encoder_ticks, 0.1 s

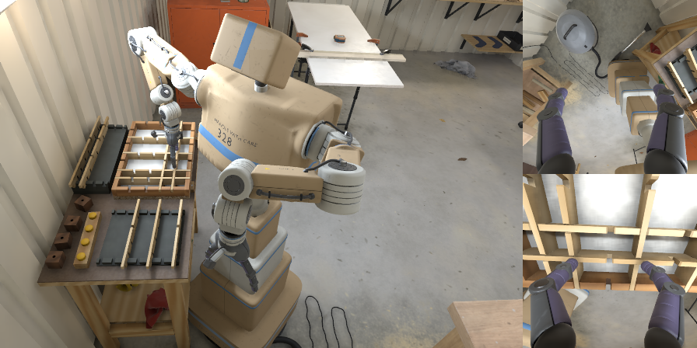R joints 51 106 -138 139 -5 -39 -139, 0 -424 82, 0 0 -100, -77 -64 0, 96, tips 0 -57 146, 0 56 147. L joints 118 24 -106 95 -83 25 -111, 403 211 336, 0 0 -100, 0 -100 0, 126, tips 0 75 146, 0 -74 147. Torso joints 628. Base. Camera 779 495 1137, -62 -37 -69, -58 81 8
2624,3253,479,3631,1996,1604,469,96,0,-57,146,0,56,147,3394,2319,836,3130,1101,2333,785,126,0,75,146,0,-74,147,628,0,0,2048

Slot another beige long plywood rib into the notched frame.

2524,3282,470,3579,2121,1698,375,97,0,-57,146,0,56,147,3394,2318,836,3129,1101,2334,785,126,0,75,146,0,-74,147,627,0,0,2048
